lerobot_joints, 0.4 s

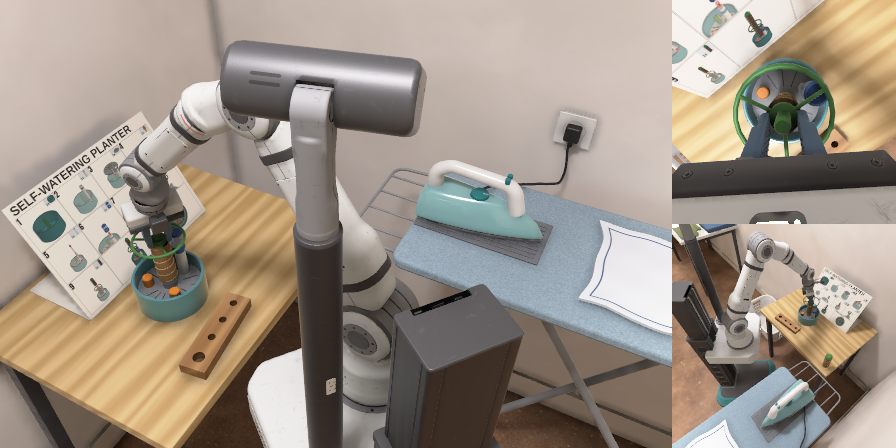R joints -35 24 111 -11 34 38, 511 282 186, 22 3 -97, 10 -99 0, 30. Torso joints 481. Base. Camera -537 329 1107, 68 -29 -67, -40 -91 -1
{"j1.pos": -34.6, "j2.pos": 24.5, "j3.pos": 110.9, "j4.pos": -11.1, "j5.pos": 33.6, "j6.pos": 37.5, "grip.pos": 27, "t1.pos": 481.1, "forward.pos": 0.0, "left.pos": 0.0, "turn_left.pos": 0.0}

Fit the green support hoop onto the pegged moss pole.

{"j1.pos": -34.6, "j2.pos": 24.5, "j3.pos": 110.8, "j4.pos": -11.1, "j5.pos": 33.6, "j6.pos": 37.5, "grip.pos": 37, "t1.pos": 481.1, "forward.pos": -0.1, "left.pos": 0.0, "turn_left.pos": 0.0}
